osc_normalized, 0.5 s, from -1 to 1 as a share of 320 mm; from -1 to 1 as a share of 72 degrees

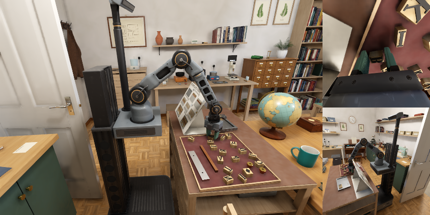R 497 -88 35, 1 -1 -100, 66 -75 1, 40. Base. Camera 153 -907 574, 3 93 -38, 100 -5 -3

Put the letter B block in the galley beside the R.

[0.000, 0.000, 0.009, 0.000, 0.000, 0.000, 0.42, 0.000, 0.000, 0.000]
